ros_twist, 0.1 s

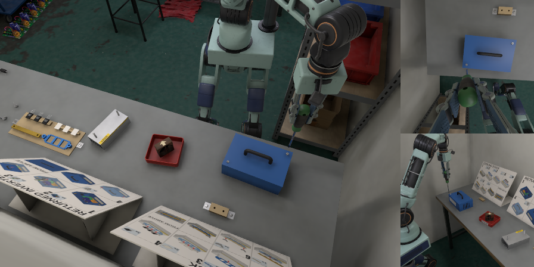R 505 226 261, 0 1 -100, 12 -99 -1, 30. Base. Camera 976 63 875, -52 -14 -84, -18 98 -5

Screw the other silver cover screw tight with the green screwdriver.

twist: {linear: {x: 0.005, y: -0.003, z: -0.002}, angular: {x: -0.03, y: 0.00, z: 0.02}}
gripper: {position: 0.000}
cmd_vel: {linear: {x: 0.000, y: 0.000}, angular: {z: 0.00}}
